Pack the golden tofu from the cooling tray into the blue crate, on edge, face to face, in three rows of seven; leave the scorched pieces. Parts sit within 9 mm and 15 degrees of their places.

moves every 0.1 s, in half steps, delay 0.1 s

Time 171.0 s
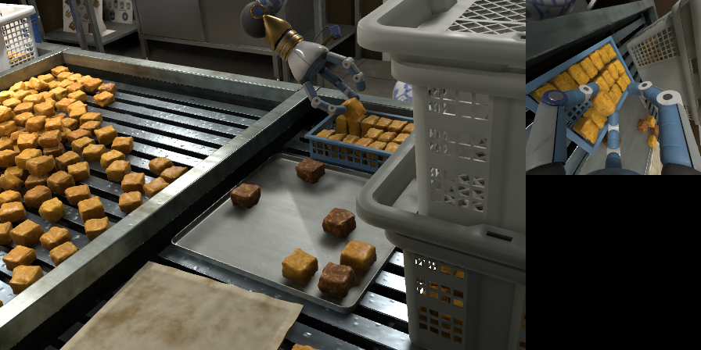C530 R533616520569555453473459413048t500468646i527516646m471517647e540539597

R510508494514500522500i498498499m503498499
R513508491517500528500t500503500m504498499
R513508491519500529500i498498499m503497499
R513510491521500530500t500503499i498499500
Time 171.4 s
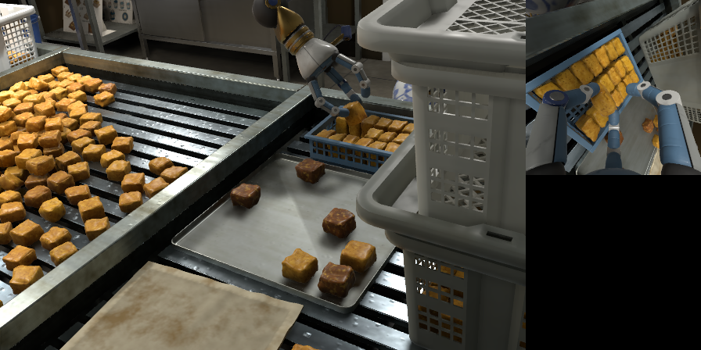C530 R535619518557572461480466408045t500469647i525514646m473517646e549530591

R514512489523500531500t500503499
R514514489523500531500
R514518489521500530500
R513522491517500528500
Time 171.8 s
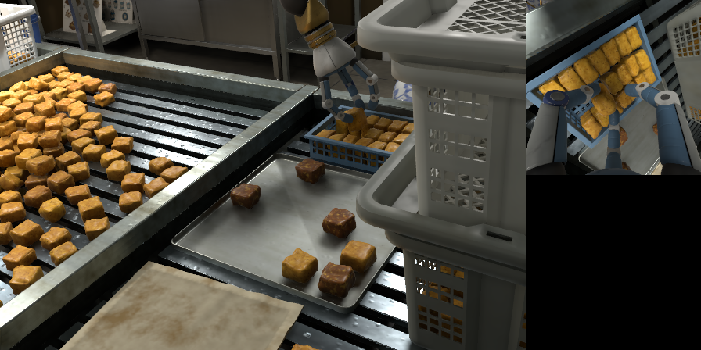C530 R538623517538589475486478403044t500470646i524514646m473517646e560523583

R513524491516500523500
R512524493512502517500
R510520494506502510500m503496499
R505510498
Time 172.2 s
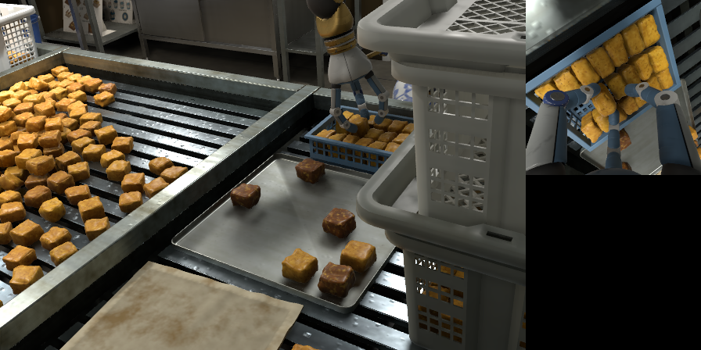C530 R540629515525595483488485402043t500470646i524514646m473517646e565521578

hold
R500500500
hold
Rm502498500
Rt500501500m501499500
Rt500499500m499500500
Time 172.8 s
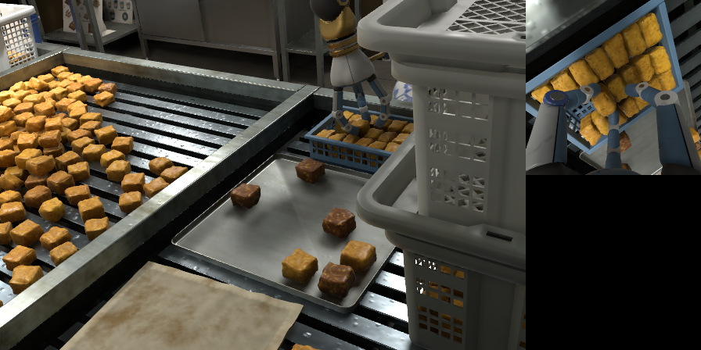C530 R540629515525595483488485402043t500470646i524514646m473516647e565521578

Rt500498500i501501500m499501500
Rt500498500i502501500m498501500
Rt500497500i503502500m498501500
Rt500494500i506504500m495503500
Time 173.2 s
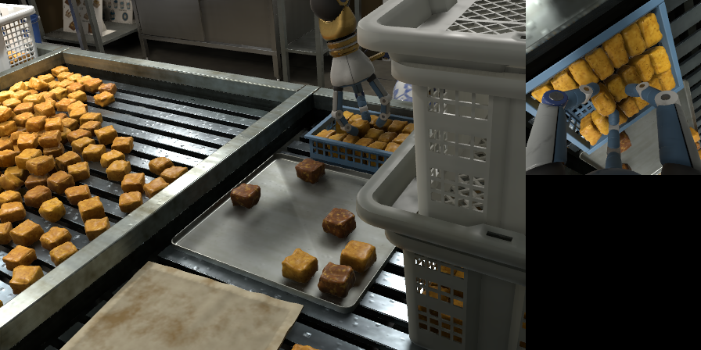C530 R540629515525595483488485402046t500468646i525514646m472517647e565521578

Rt500493500i506504501m494503500
Rt500493501i505503501m493503500
Rt500494501m493502500
Rt500494501i502501500m494502500
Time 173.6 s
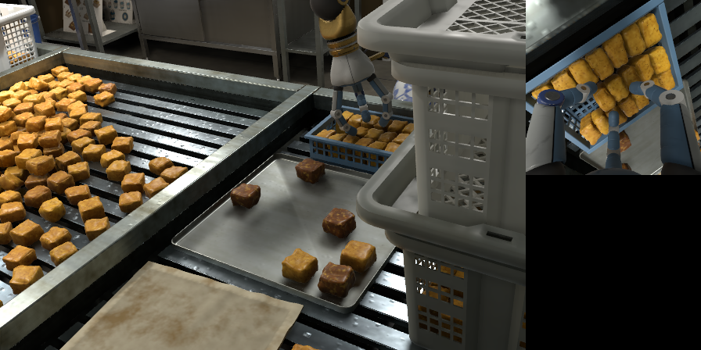C530 R540629515525595483488485402057t500463646i531518647m469519646e565521578

R500500500
R498494499m495502501
R497476496498508495500t500499500
R494460488496518489500t500502500m502499501
